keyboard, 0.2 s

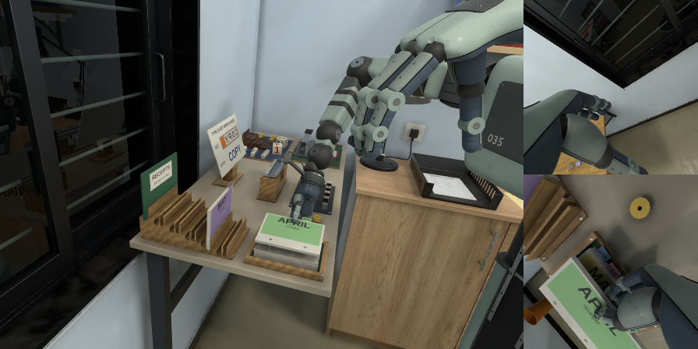R 114 428 700, -29 17 -94, -8 98 21, 2, tips 12 32 105, 17 47 105, 3 46 105, -10 44 102. L 132 70 254, 0 100 0, 99 0 15, 81, tips 13 10 103, 18 -89 104, 3 -89 105, -11 -90 102. Base. Camera 1315, 3 40 92, 100 -8 0

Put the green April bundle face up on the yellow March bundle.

R> f1 s1 i5 l1 x2
